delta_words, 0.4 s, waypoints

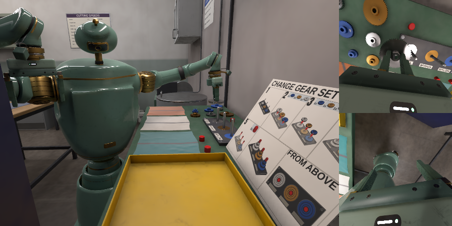R -401 102 556, 0 100 0, -81 0 -58, 110. L 262 193 1025, 10 99 2, 5 1 -100, 25. Base. Camera 322, 0 26 97, 100 1 0

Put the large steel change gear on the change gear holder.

R left 1 L left 2 down 5 near 73 tipaway 0 close 11 B500500500
